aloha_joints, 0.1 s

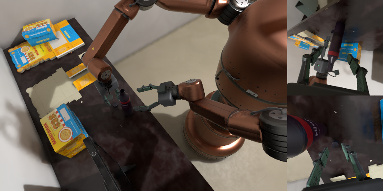R joints 100 61 -124 65 -54 60 -79, 670 -370 78, 0 0 -100, 100 -3 0, 50. L joints 111 21 -119 108 5 -48 129, 578 -244 171, 63 -59 -50, 69 73 0, 90. Torso joints 351. Camera 766 122 936, -25 -42 -87, -81 58 -5
[1.944, 0.359, -2.071, 1.884, 0.090, -0.832, 2.253, 0.65, 1.737, 1.060, -2.157, 1.140, -0.947, 1.051, -1.374, 0.36, 0.351]

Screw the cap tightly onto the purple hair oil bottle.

[1.944, 0.359, -2.071, 1.885, 0.090, -0.833, 2.253, 0.65, 1.671, 1.030, -2.147, 1.120, -0.954, 0.994, -1.374, 0.36, 0.351]
